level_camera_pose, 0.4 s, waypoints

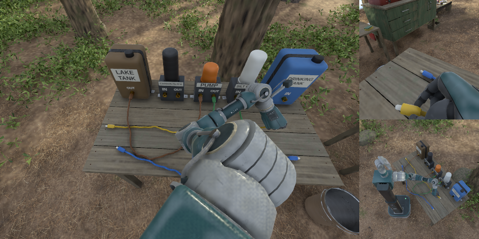R 461 568 362, 56 79 25, 29 10 -95, 4, tips 15 33 124, 16 61 125, 7 45 62, -10 43 56, -22 42 51. Base. Head -53 56. Camera 1460, 0 83 56, 100 0 0
R615642340556579525529510405004t500500500i500500500m500500500r500500500l500500500 B500500500 E500500

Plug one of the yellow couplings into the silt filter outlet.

R608639347532579551565521427000t504531486i505470486l501499501
